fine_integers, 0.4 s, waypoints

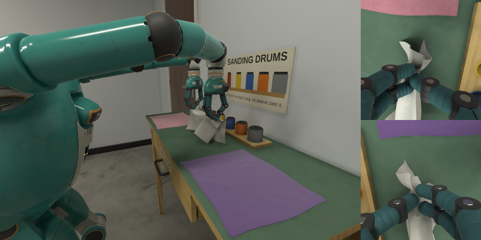R 607 -113 983, -1 -1 -100, -100 0 1, 0, tips 0 -11 143, 12 2 146, -12 4 145. L 621 103 983, 0 -1 -100, 100 1 0, 0, tips 0 -4 142, 12 -15 146, -12 -15 145. Base. Camera 276 -668 1160, 31 91 -28, 94 -33 -5
60668,-11281,98257,22162,-22097,-40,0,0,-1140,14347,1151,207,14586,-1151,385,14481,62095,10336,98301,22072,22277,-60,0,0,-414,14202,1151,-1458,14557,-1152,-1519,14482,0,0,0

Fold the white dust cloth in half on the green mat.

61834,-11283,99657,22172,-22100,28,0,0,251,13652,1151,-1048,13974,-1152,-698,13958,63119,10305,99726,22075,22272,-32,32,0,-1504,13460,1152,-161,14056,-1152,-658,14158,16,1,1
